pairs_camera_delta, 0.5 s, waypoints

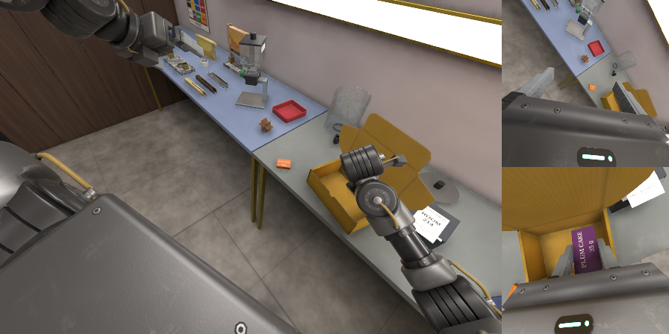R 351 72 631, 50 38 78, 41 69 -60, 44. L -174 -259 494, 38 -10 92, 92 -6 -38, 110. Base. Camera 664, 0 -65 -76

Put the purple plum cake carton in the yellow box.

R: position x=+14 y=+34 z=+49 rotation rx=-3.0 ry=-4.9 rz=+3.8 grip=-1 | L: position x=+0 y=+0 z=+0 | base forward=+0 left=+0 turn_left=+0.0
